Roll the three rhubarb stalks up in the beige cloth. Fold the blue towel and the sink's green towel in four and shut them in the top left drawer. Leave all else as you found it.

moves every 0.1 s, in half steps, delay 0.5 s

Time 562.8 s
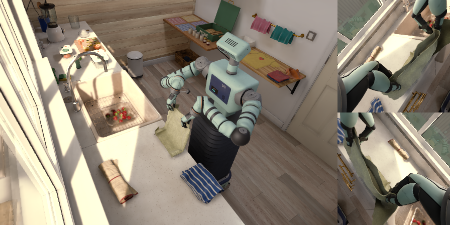C542 R519745529519598507427519435000t514532605i519541605m507542607e507739599 L540744491516598512594481530000t512466605i517458606m505459606e598698431

hold
hold
hold
hold
hold
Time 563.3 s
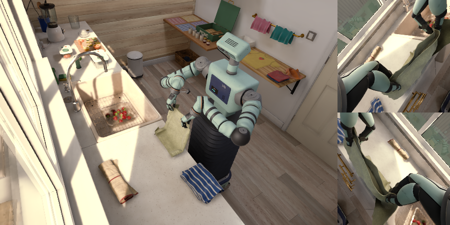C542 R519745529519598507427519435000t514532605i519541605m507542607e507739599 L540744491516598512594481530000t512467605i517458605m505459606e598698431

hold
hold
hold
hold
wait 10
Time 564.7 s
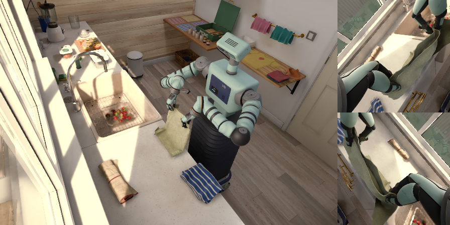C542 R519745529519598507427519435000t514532605i519541605m507542607e507739599 L540744491516598512594481530000t511467605i517458605m505459606e598698431

hold
hold
hold
hold
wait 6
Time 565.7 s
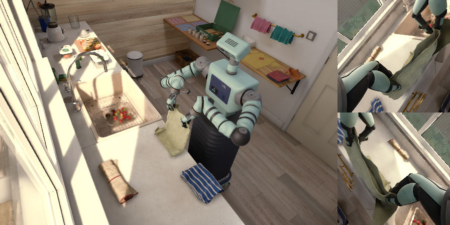C542 R519745529519598507427519435000t514532605i519541605m507542607e507739599 L540744491516598512594481530000t512467605i517458605m505459606e598698431

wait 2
R505504503501500498500 L503504502501498498500
R507510504502502497500 L505512503502498497500
R507514504502502497500e502504508 L507516504503498495500
R507518504502502497500e500502512 L509516505503498495500
R509518505503504495500 L509518505503496495500
R508518507503504495500 L509520505503496495500
R507518504503502495500e505508508 L507518504503498495500
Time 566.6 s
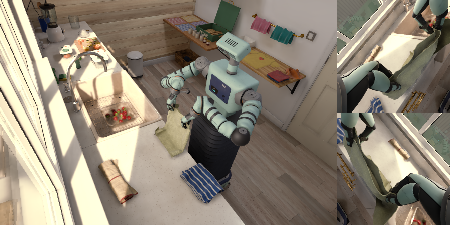C542 R520746529520598508426521435000t514532605i519541605m507542607e508740599 L541746492517598513593480530000t512467605i517458605m505459606e598699431

R503518502504502493500e502504508 L503516502503498495500
R500516500504502493500e501502505 L500514500504498493500
R497514498504502493500e501502503 L497514498504498493500
R493512496505500491500 L493514496504500493500
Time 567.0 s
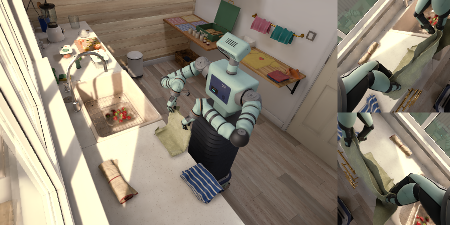C542 R521751530524597510426524438000t514532605i519541605m507542607e508740601 L542751493521597516591475532000t512467605i517458605m505459606e597701431

R490512494503500490500e500498500 L490512494505500491500
R486512492505500491500e499500497 L486510492505500491500
R483510493505500491500 L485512491505500491500
R483510493506500490500 L485512491506500490500
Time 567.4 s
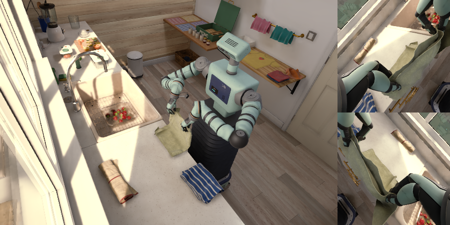C542 R521755530529595512426530440000t514532605i519541605m507542607e508741603 L542755493525595519590470533000t512467605i517458605m505459606e597704432

R483510490506502490500 L483510490506498490500
R483512490505502491500 L483510490505498491500
R485512491505500491500 L485512491505500491500
R485512491505500491500 L483512493503500490500
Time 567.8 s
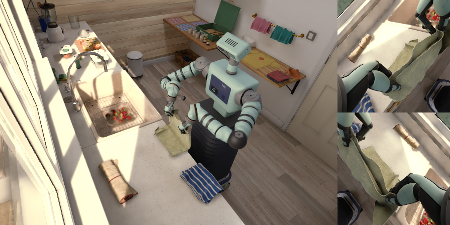C542 R518758528536592516429538441000t514532605i519541605m507542607e508741602 L539758491532592523587462531000t512467605i517458605m505459606e596706432

R483512490507500492500 L482512492503500490500
R483514490508500491500e506506478 L483514490504500489500
R483516490506502490500 L483516490504498489500
R483514490505502491500 L481516489504498489500
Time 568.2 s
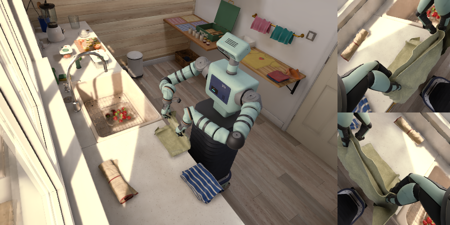C542 R514761526543588520432547443000t514532605i519541605m507542607e509741599 L535761488539588527584454530000t512467605i517458605m505459606e594708434

R480514491507500492500 L483514490503500490500
R482514492507500492500 L485512491505500491500
R486512492507500492500 L486512492505500491500
R488508493504500493500 L488510493502500492500
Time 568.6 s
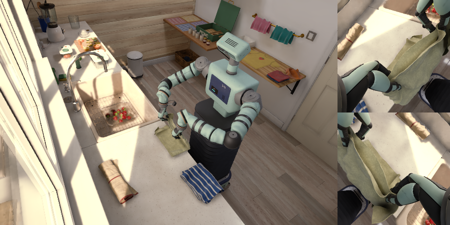C542 R510765524550583525436555447000t514532605i519541605m507542607e510742595 L531765486547583530579445528000t512467605i517458606m505459606e590710436

R491506495503500495500 L490508494501500494500
R497504498 L494502499
L500498500
R502496501
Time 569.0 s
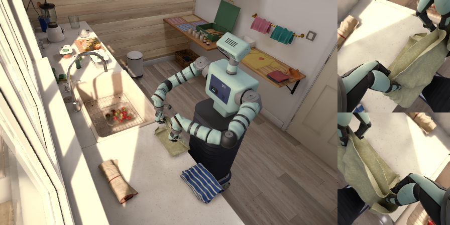C542 R506768521556578529440562450000t514532605i519541605m507542607e510741590 L527768484553578534574438526000t512467605i517458606m505459606e587712439

hold
hold
hold
hold
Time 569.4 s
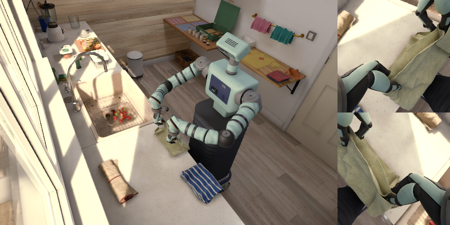C542 R504770520558576530441564451000t513532605i519541605m507542607e510741589 L525769483555576534572436526000t512467605i517458606m505459606e585713441

hold
hold
hold
hold
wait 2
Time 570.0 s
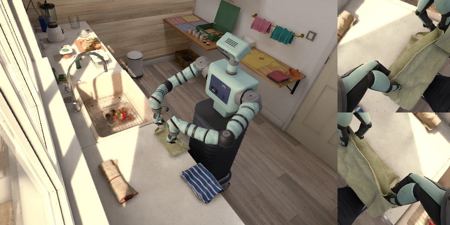C542 R504770520558576530441564451000t513532605i519541605m507542607e510741589 L525769483555576534572436526000t512467605i517458606m505459605e585713441

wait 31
R510482506495500509500 L510482506497500510500
R519466511488500516500e498504522 L519466511492500518500
R523456516485500521500e498504527 L524456514488502523500
R526452515484498523500e496500526 L526452515487502525500
R522450513484498523500e494494522 L522452513489502526500
R515452509487498522500e493490517 L515452509490502524500
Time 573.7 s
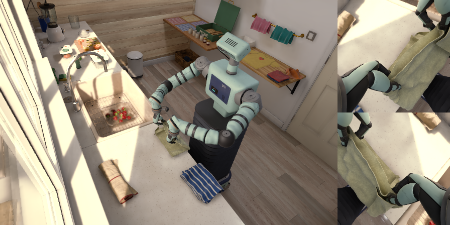C542 R504769520557577530441563450000t513532605i519541605m507542607e510741590 L526769483555577534573437526000t512467605i517458605m505459605e586712440

R507452504488498521500e491486507 L505452503490500522500
R498452499489498519500 L498452499489500519500
R493452496490500517500 L495452497490502517500
R491450495490500517500 L491450495490502517500
